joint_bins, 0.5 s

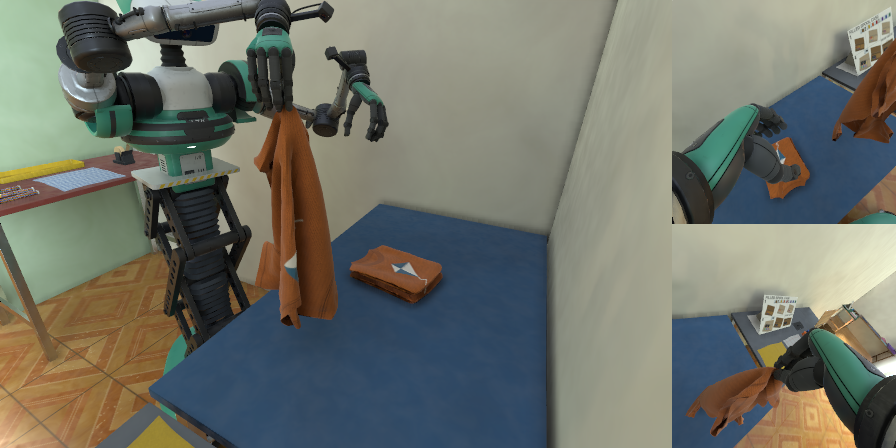R joints 115 11 -91 71 -115 106 -87, 572 -47 528, 14 -7 -99, 74 -65 15, 0, tips 16 38 125, 22 52 126, 4 48 126, -12 47 122, -27 49 109. L joints 46 56 -16 111 71 -85 41, 495 248 433, 1 -38 -93, -100 -1 0, 62, tips 15 -9 124, 21 -85 125, 4 -85 125, -12 -86 122, -27 -88 109. Torso joints 369. Base. Camera 1094 -450 585, -64 65 -41, 71 70 1

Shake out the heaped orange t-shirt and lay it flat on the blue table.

138 117 107 93 180 135 171 0 128 128 128 128 128 128 128 128 128 128 128 128 128 128 128 114 122 139 119 139 145 126 164 128 128 128 128 128 128 128 128 128 128 128 128 128 128 128 129 128 128 128
